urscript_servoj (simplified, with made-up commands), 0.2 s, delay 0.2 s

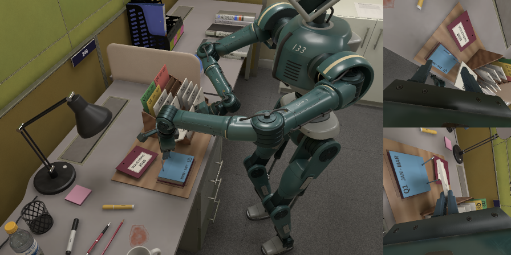R joints 62 20 -100 109 2 -96 27, 486 -54 185, 84 -15 -52, 47 -29 83, 5. L joints 85 20 -94 59 -78 67 -145, 606 76 229, 8 -34 -94, -3 -94 33, 70. Torso joints 468. Base. Camera 703 883 1047, -18 -72 -67, -96 26 -2
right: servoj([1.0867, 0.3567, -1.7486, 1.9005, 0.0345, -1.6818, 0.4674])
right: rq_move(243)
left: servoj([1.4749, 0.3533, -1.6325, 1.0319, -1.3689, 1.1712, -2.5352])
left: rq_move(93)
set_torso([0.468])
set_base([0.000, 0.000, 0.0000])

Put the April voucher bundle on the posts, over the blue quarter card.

right: servoj([1.0176, 0.1199, -1.9096, 1.5670, -0.2365, -1.7471, 0.5132])
right: rq_move(255)
set_base([0.000, 0.000, -0.0002])
